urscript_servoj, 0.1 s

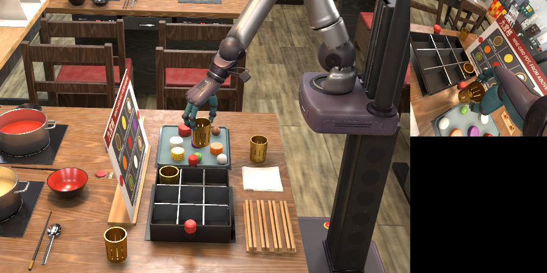R joints 22 28 39 123 -43 2 15, 471 145 192, 0 -1 -100, 81 59 0, 51, tips 14 13 124, 24 79 126, 7 79 125, -10 42 56, -22 42 51. Torso joints 699. Base. Camera 473 1589 1060, -1 -84 -54, -100 -1 3
servoj([0.3780, 0.4807, 0.6722, 2.1423, -0.7463, 0.0282, 0.2542])
rq_move(119)
set_thumb([0.014, 0.013, 0.124])
set_index([0.024, 0.079, 0.126])
set_middle([0.007, 0.079, 0.125])
set_ring([-0.010, 0.042, 0.056])
set_little([-0.022, 0.042, 0.051])
set_torso([0.699])
set_base([0.000, 0.000, 0.0000])

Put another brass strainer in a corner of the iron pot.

servoj([0.3630, 0.5391, 0.8015, 2.1339, -0.7855, 0.0590, 0.1855])
rq_move(157)
set_thumb([0.015, 0.023, 0.123])
set_index([0.023, 0.074, 0.125])
set_middle([0.007, 0.075, 0.124])
set_ring([-0.010, 0.042, 0.057])
set_little([-0.021, 0.041, 0.051])
